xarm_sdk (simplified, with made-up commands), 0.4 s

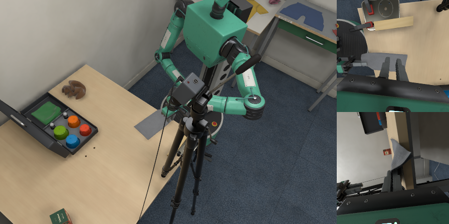R 417 130 30, 98 21 -8, -8 -1 -100, 3. L 545 281 220, 0 -1 -100, 100 6 0, 16. Base. Camera 1129 855 1418, -41 -42 -81, -81 58 11
right.set_servo_cartesian([417.5, 130.0, 29.9, -94.8, 0.1, -78.1])
right.set_gripper_position(21)
left.set_servo_cartesian([544.8, 280.9, 220.5, 179.9, 0.5, 93.7])
left.set_gripper_position(122)
base.move(0.0, 0.0, 0.0)

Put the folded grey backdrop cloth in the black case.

right.set_servo_cartesian([427.7, 130.2, 72.9, -93.8, 0.4, -74.8])
right.set_gripper_position(11)
left.set_servo_cartesian([544.7, 280.9, 220.6, 179.9, 0.5, 93.7])
base.move(-0.1, 0.2, 0.0)
